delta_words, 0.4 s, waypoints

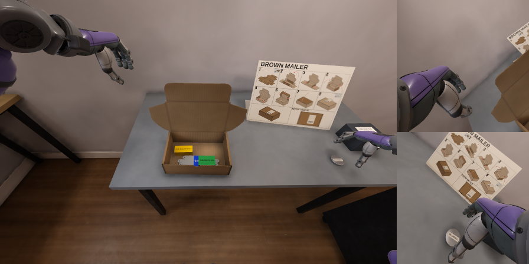R 599 479 313, -1 100 -1, -5 1 100, 96, tips 15 -9 124, 21 103 125, 4 103 125, -13 105 121. L -213 193 399, 6 95 30, -20 31 -93, 42, tips 15 -18 124, 21 -75 126, 4 -76 126, -13 -76 122. Base. Head 0 49. Camera 1372, 0 75 66, 100 0 0

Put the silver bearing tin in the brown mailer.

R right 1 down 51 away 2 tipaway 0 close 35t499519501i500479501m500481501r500479500 L right 0t500501500m500500500 B500500500
